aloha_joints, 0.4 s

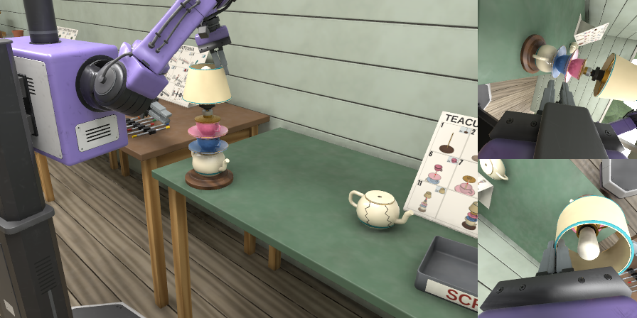R joints 150 32 49 107 -31 -98 43, 483 -180 357, 20 -22 -95, -63 72 -30, 7. L joints 69 62 92 119 123 33 -164, 433 30 185, 8 -91 -40, 4 -39 92, 14. Torso joints 696. Base. Camera -458 -942 594, 74 55 -40, 60 -80 0
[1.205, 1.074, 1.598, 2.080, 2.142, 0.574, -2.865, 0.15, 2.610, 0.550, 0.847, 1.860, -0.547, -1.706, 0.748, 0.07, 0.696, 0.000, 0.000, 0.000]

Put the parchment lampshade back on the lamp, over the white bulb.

[1.205, 1.074, 1.598, 2.080, 2.142, 0.573, -2.865, 0.15, 2.593, 0.556, 0.832, 1.890, -0.590, -1.661, 0.752, 0.00, 0.696, 0.000, 0.000, 0.000]
